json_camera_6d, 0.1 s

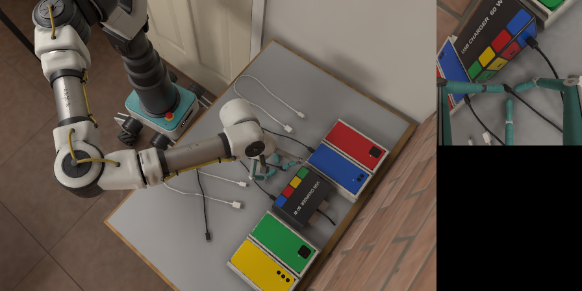R 191 73 996, 49 46 74, -80 -10 60, 24, tips 0 -18 168, 16 9 168, -15 9 167. Camera 955, -6 -36 -93
{"arm": {"position": [0.191, 0.073, 0.996], "rotation": [-0.352, 0.880, -0.318, -0.796, -0.103, 0.597], "gripper": 0.024, "thumb": [0.000, -0.018, 0.168], "index": [0.016, 0.009, 0.168], "middle": [-0.015, 0.009, 0.167]}}

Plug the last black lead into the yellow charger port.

{"arm": {"position": [0.192, 0.075, 0.999], "rotation": [-0.351, 0.880, -0.318, -0.796, -0.102, 0.597], "gripper": 0.024, "thumb": [0.000, -0.018, 0.167], "index": [0.016, 0.009, 0.168], "middle": [-0.016, 0.009, 0.167]}}
